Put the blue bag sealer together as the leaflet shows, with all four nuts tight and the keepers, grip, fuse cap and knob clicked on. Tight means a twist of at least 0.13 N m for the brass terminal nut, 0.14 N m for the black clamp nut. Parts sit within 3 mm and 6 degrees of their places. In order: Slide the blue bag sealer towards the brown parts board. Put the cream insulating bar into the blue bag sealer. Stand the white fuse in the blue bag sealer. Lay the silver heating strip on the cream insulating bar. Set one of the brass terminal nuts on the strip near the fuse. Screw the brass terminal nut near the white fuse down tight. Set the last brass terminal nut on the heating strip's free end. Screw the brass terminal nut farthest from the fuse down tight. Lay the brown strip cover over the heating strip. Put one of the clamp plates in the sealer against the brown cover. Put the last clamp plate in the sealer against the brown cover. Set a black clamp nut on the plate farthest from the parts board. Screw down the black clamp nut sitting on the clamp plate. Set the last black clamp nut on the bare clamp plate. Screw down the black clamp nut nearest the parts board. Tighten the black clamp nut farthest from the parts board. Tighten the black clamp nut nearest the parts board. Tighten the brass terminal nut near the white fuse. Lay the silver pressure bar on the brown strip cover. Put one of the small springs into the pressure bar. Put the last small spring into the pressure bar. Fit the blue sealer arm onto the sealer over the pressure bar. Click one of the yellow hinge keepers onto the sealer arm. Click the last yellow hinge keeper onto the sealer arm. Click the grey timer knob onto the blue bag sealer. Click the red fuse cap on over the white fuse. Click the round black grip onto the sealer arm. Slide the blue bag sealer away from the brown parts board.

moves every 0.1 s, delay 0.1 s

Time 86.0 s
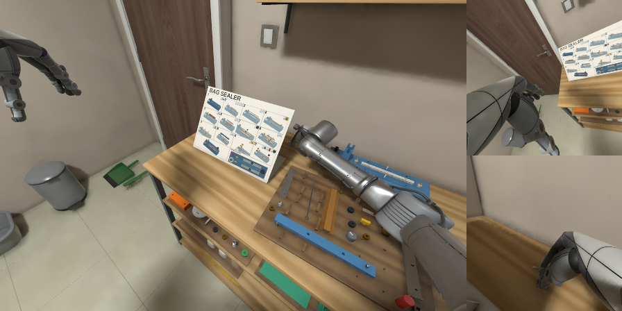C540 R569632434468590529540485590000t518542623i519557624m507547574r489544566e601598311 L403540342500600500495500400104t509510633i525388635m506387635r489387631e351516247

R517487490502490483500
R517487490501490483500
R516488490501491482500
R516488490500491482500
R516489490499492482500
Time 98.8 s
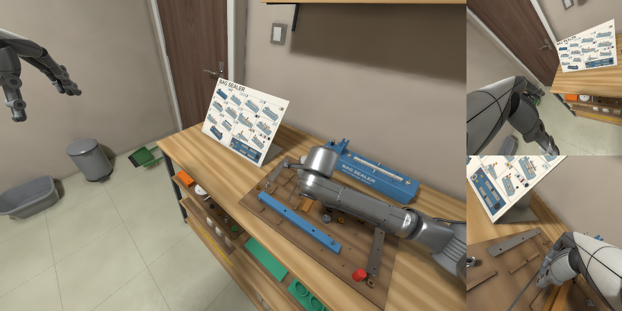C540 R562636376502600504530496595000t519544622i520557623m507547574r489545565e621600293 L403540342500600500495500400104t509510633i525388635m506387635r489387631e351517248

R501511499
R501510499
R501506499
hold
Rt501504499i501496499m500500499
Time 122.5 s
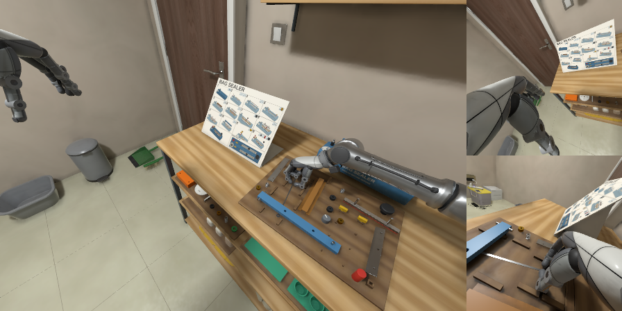C540 R556640375480596482424496565001t518538622i519563624m507547576r489544568e631581294 L403540342500600500495500400104t509510633i525388635m506387635r489387631e351516248

Rm499501502
Ri499502500r500500501
hold
Ri499502500m500500501
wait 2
R500496499i499502501
R500491498
R497488494
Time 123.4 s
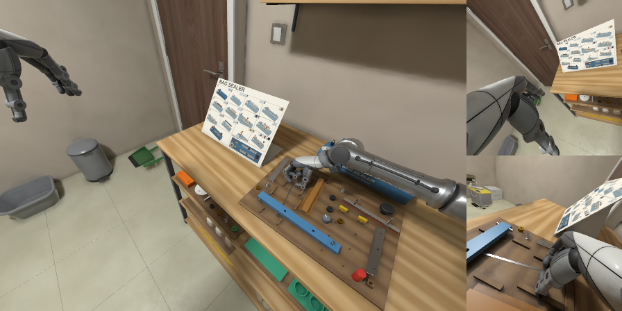C540 R556639374480596482424496565005t517535622i518567624m507547580r489544571e631581294 L403540342500600500495500400104t509510633i525388635m506387635r489387631e351517248

R492490486500499500500i500499500
R488494480500498500500
R487497476501497500500
R487498478501497500500
R489498481500498500500
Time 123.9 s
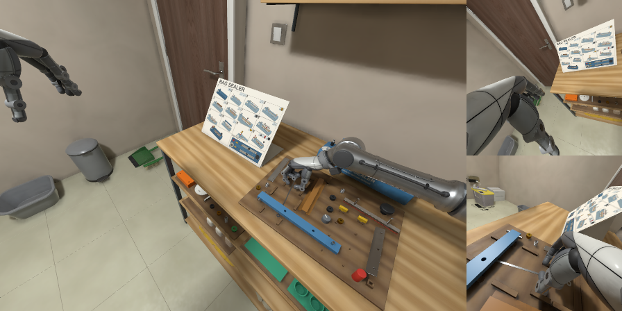C540 R552636367481597483422496563005t517535622i518567624m507547580r489544571e633580291 L403540342500600500495500400104t509510633i525388635m506387635r489387631e351516248

R493499487
R497499493500499500500
hold
hold
hold
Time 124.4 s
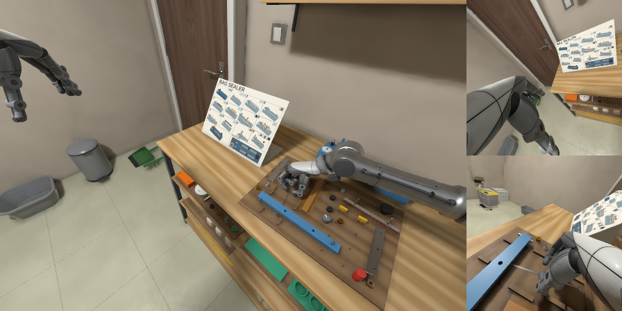C540 R549635362482597483421496561005t517535622i518567624m507547580r489544571e634580289 L403540342500600500495500400104t509510633i525388635m506387635r489387631e351517248

R499503500
R498507500499499501500
R499509500
R500510500
R500509499e498502502
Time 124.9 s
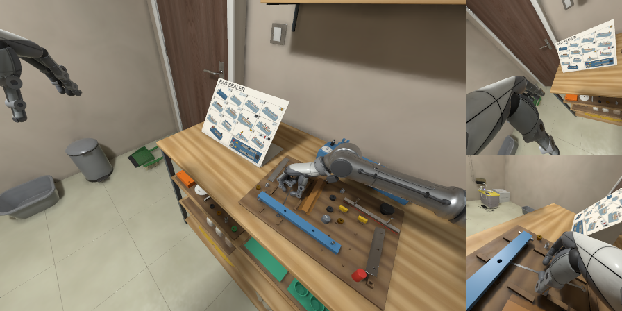C540 R548638362481596481420496560005t517535622i518567624m507547580r489544571e634581290 L403540342500600500495500400104t509510633i525388635m506387635r489387631e351517248

R500508499
R501504499
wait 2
Rt500501500i500498500
Rt501504500i501495500
hold
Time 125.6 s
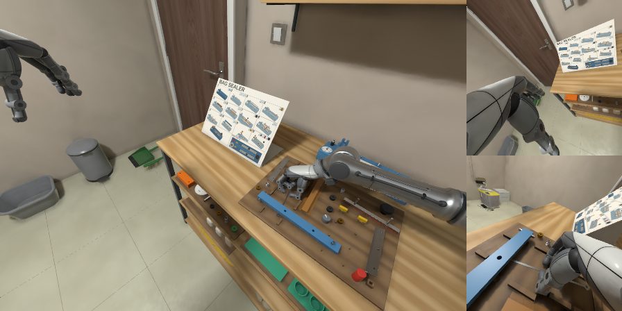C540 R548641363481596482420496560005t517536622i518566624m507547580r489544571e633582290 L403540342500600500495500400104t509510633i525388635m506387635r489387631e351517248

Rt500504500i500495500
Rt501504500i500495500
hold
Rt501504500i501496500
Rt500504501i500496501
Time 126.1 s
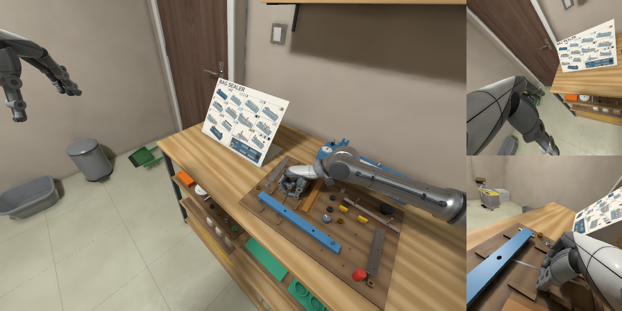C540 R548641363481596482420496560000t518542622i519559623m507547580r489544571e633582290 L403540342500600500495500400104t509510633i525388635m506387635r489387631e351517248

Rt500499500i500501500
Rt500502499i500498499m500500499r500500499
Rt501506498i501494497m500500496r500500497
R500499499
R501497499501500499500m500500497r500500497
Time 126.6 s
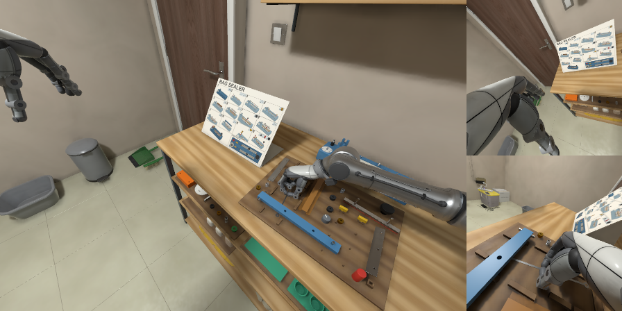C540 R548641363481596482420496560000t518543622i520557623m507547578r489544569e633582290 L403540342500600500495500400104t509510633i525388635m506387635r489387631e351517248

R500495498502500499500m500500497r500500497
R500494498502500499500t501504498i501496498m500500497r500500497
R500495499m500500497r500501497
Rt500503499
Rr500501500
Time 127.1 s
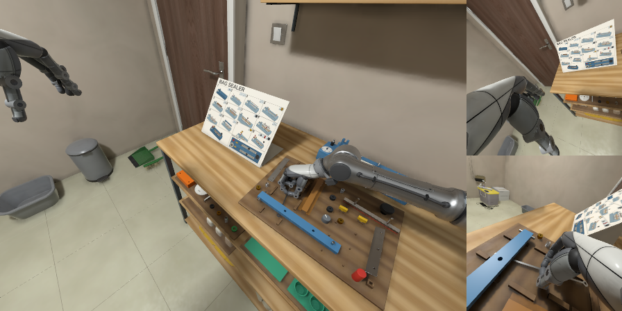C540 R548639362482597483420496560000t518544622i520557624m507547573r489544565e634581290 L403540342500600500495500400104t509510633i525388635m506387635r489387631e351517248

hold
Rm500500501
R504500501501500500500
R508500504501500499500
R510499508501500499500
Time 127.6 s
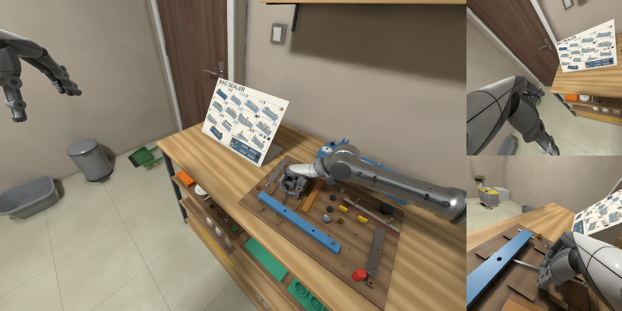C540 R549639363483597484420496560000t518543623i520557624m507547573r489545565e634581290 L403540342500600500495500400104t509510633i525388635m506387635r489387631e351517248

R510499510
R511499511
R511499511
R511496511
R510493509
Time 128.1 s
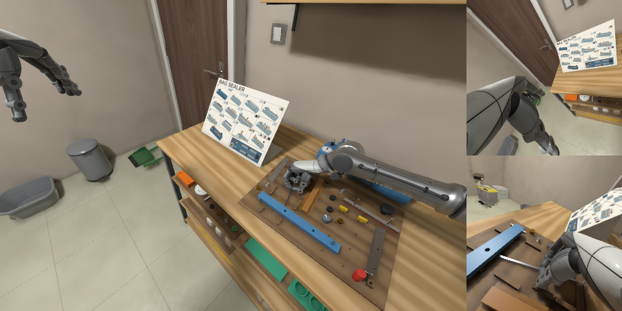C540 R554639368483597484420496560000t518543623i520557624m507547573r489545565e633580291 L403540342500600500495500400104t509510633i525388635m506387635r489387631e351517248

R508487507
R506484506
R505483505
R504486503
R503491502
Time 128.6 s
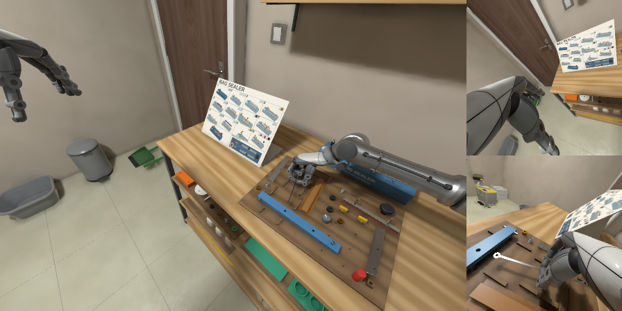C540 R558633373483597485420496560000t518543623i520557624m507547573r489545565e633577293 L403540342500600500495500400104t509510633i525388635m506387635r489387631e351517248

hold
hold
hold
R507494499500504500500
R515489500501510500500
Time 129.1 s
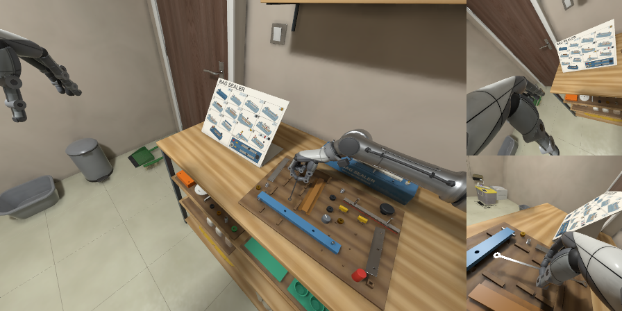C540 R559631373483597485421496562000t518543623i520557624m507547573r489545565e634576292 L403540342500600500495500400104t509510633i525388635m506387635r489387631e351517248

R527484502501518500500
R537481503500525500500
R544479503500530501500i500496498
R547479504500532501500
R549480504500533500500t500504499
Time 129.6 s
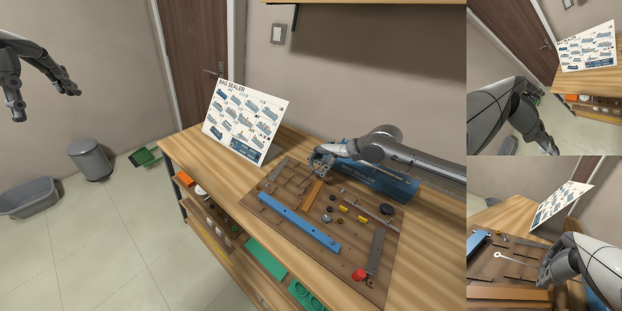C540 R575622376478597493451495587000t518543623i520557624m507547573r489545565e641569282 L403540342500600500495500400104t509510633i525388635m506387635r489387631e351516248

R548481505501533500500t501505498i501495497m500500499r500500499
R548482504501534500500i501494497m500501498
R549483504500534500500t500506498m500501498r500501498
R549485505500534500500m500501498r500501498e504493491
R548487505500534500500m500500498r500501498
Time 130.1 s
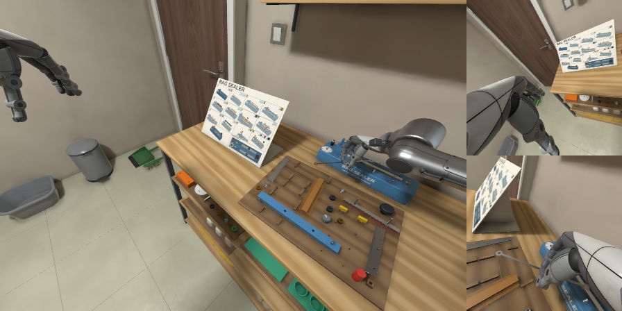C540 R601613379477597506509495600000t518543623i519557624m507548571r489546563e648564270 L403540342500600500495500400104t509510633i525388635m506387635r489387631e351517248

R548490505500534500500t501506497i501494497
R548493505500534500500
R547499505500534499500
R546505505499533499500
R540516504499529499500
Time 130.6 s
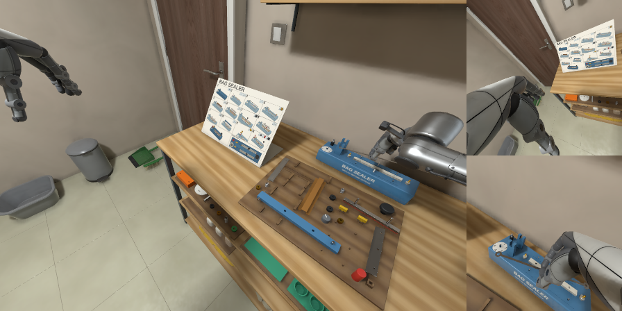C540 R626609383484597519564496577000t518543623i519557624m507548570r489546562e648563269 L403540342500600500495500400104t509510633i525388635m506387635r489387631e351517248

R531524503499523500500
R518526501500514499500
R508521500500507499500
R502512499
Rt501504499i501496498m500500501r500499501
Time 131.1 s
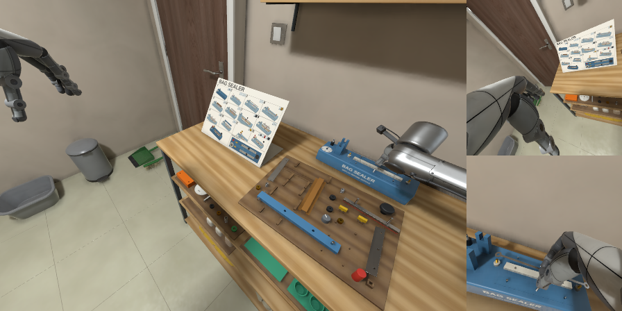C540 R638620385490597522583496555000t518543623i519557624m507548570r489546562e645571272 L403540342500600500495500400104t509510633i525388635m506387635r489387631e351517248

Rm500500502r500499502
Rm500500503r500499502
Rr500499502
hold
R499499499
hold
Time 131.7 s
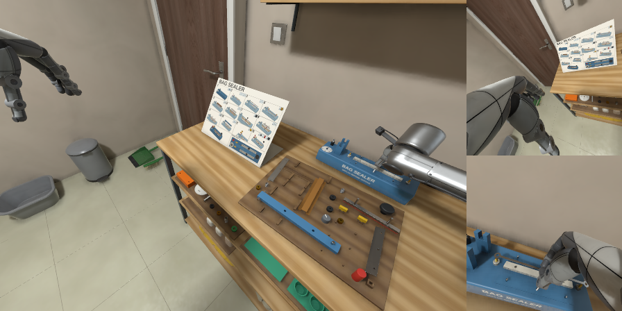C540 R638620385490597522583496555000t518543623i520557624m507548573r489544565e645572272 L403540342500600500495500400104t509510633i525388635m506387635r489387631e351517248

hold
R499499499
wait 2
R500501499499499503500
R501503500499498505500
R501502500500498504500
hold
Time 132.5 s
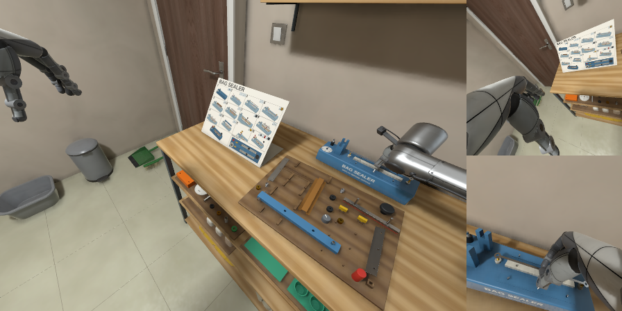C540 R637621385486597520582500557000t518543623i520557624m507548573r489544565e645572272 L403540342500600500495500400104t509510633i525388635m506387635r489387631e351517248

hold
hold
hold
R501501499e500498501
R501503498501500500500
R500504498
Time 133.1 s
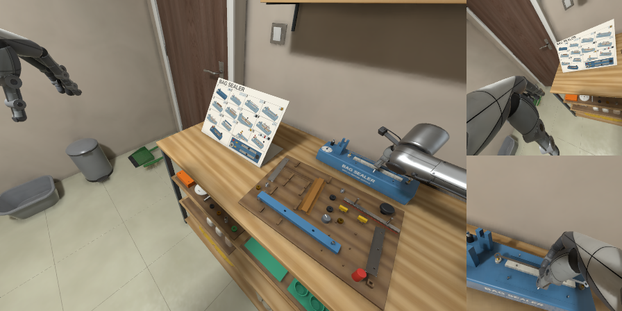C540 R638622385485597521582500557000t518543623i520557624m507548573r489544565e646571272 L403540342500600500495500400104t509510633i525388635m506387635r489387631e351517248

R500504498
R500504499
R500504499
hold
hold
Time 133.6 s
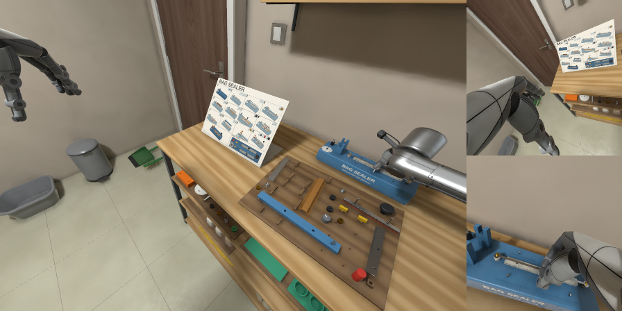C540 R638624385485597521582500557000t518543623i520557624m507548573r489544565e646572271 L403540342500600500495500400104t509510633i525388635m506387635r489387631e351517248

hold
Rt500502499i500498499
Rt500501500i500499500
Rt500499500i500501500
Rt500497500i500503500m500500502r500500502
Rt499494499i499506499m500498504r500499504
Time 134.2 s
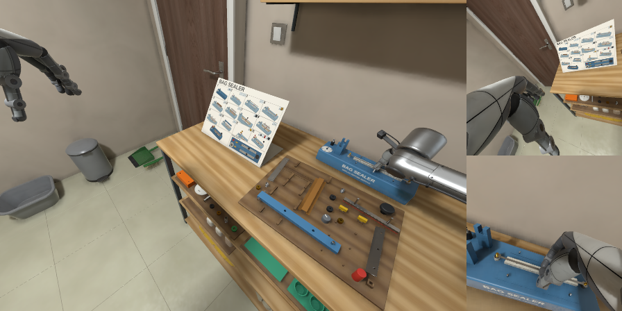C540 R638624385485596521582500557000t518543623i520558624m507548573r489544565e646573271 L403540342500600500495500400104t509510633i525388635m506387635r489387631e351517248

Rt499494500i499506500m500499505r500499505
Rt499496500m500499504
Rr500500502
Rt500498500m499501502
Rr500500501
hold
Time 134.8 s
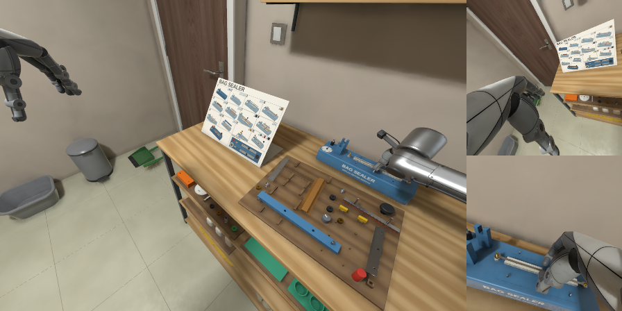C540 R638624385485596521582500557002t517537622i519565624m507547579r489543571e646572271 L403540342500600500495500400104t509510633i525388635m506387635r489387631e351517248

hold
R500495499
R500490499
R500488499
R500489499
R500493499t500501500
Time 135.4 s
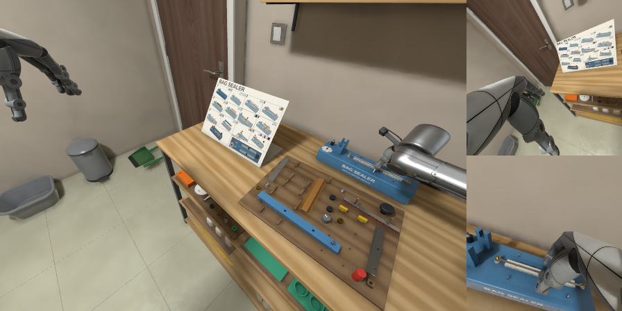C540 R638621385485596522582500557004t517536622i519565624m506547580r489543571e646571271 L403540342500600500495500400104t509510633i525388635m506387635r489387631e351517248

hold
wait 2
Rt500499501i499502502m500500502
Rt498491507i499512508m500501510
Rt495475512i499528512m499515537
Rt493464510i503537508m498539550
